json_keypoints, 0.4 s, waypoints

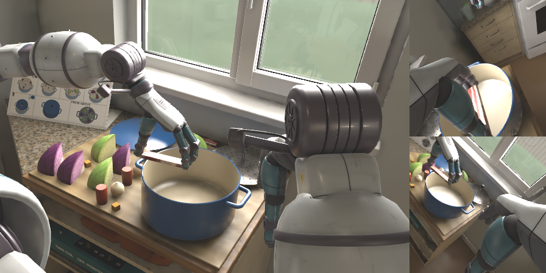R 450 -453 295, 0 0 -100, 92 39 0, 119, tips 21 -14 152, 30 130 154, 6 130 154. L 605 -130 195, 0 0 -100, -23 97 0, 112, tips 21 10 153, 30 -120 154, 6 -123 154. Base. Camera -23 -551 672, 79 39 -48, 48 -87 9
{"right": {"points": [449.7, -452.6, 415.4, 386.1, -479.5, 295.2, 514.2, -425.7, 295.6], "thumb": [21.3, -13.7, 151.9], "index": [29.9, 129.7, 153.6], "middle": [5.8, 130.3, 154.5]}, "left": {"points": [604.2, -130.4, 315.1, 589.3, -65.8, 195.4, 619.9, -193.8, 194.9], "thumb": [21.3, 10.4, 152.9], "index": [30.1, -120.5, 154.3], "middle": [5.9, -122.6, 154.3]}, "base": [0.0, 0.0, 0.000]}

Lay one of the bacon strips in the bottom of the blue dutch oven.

{"right": {"points": [449.5, -453.0, 415.2, 386.1, -479.6, 294.8, 514.2, -425.7, 295.6], "thumb": [21.2, -13.5, 151.9], "index": [30.0, 129.5, 153.6], "middle": [5.7, 130.2, 154.5]}, "left": {"points": [590.1, -189.1, 291.8, 588.1, -130.5, 171.9, 592.6, -247.0, 171.6], "thumb": [22.3, 1.4, 154.9], "index": [29.9, -114.5, 155.2], "middle": [5.9, -119.7, 154.5]}, "base": [-0.1, 0.0, 0.000]}
